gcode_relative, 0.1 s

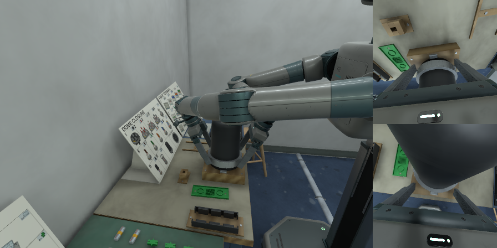R 465 10 85, 43 0 -90, 0 -100 0, 128. L 603 7 85, -43 1 -90, -1 -100 0, 128. Base. Camera 522 796 601, 21 -89 -41, -98 -21 -4

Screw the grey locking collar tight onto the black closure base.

T1 G91 G1 X0.9 Y-6.9 Z0.8 A-0.3 B-0.2 C6.6 S128.0
T2 G91 G1 X-1.1 Y7.2 Z1.0 A0.4 B0.2 C6.4 S128.0
